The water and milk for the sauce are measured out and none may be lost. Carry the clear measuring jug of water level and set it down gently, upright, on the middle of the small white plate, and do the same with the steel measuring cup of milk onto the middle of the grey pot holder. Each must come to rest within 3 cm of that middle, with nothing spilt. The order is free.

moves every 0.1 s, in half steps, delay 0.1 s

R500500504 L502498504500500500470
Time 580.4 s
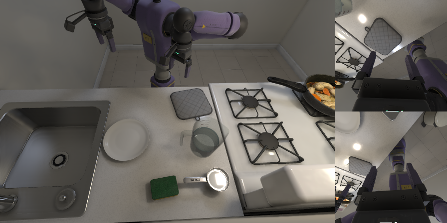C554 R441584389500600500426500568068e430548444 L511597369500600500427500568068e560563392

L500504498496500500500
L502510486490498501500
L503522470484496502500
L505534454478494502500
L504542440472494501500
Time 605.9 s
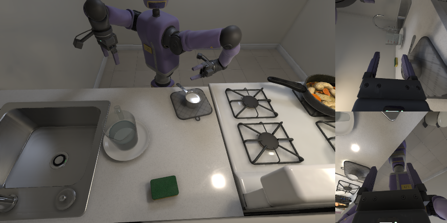C554 R441599389500600500426500568068e423572439 L530624397411501454501600501050e560575395

hold
hold
hold
hold
hold
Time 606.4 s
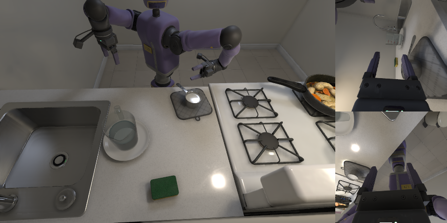C554 R441599389500600500426500568068e423572439 L530624397411501454501600500050e560575395

hold
hold
hold
hold
hold
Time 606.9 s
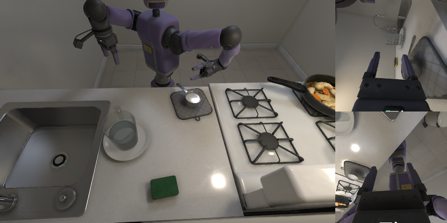C554 R441599389500600500426500568068e423572439 L530624397411501454501600500050e560575395

hold
hold
hold
hold
hold
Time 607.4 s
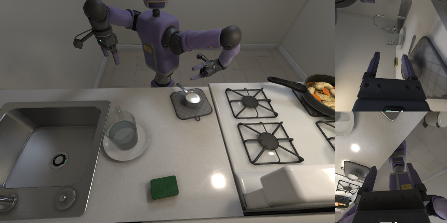C554 R441599389500600500426500568068e423572439 L530624397411501454501600500050e560575395

done
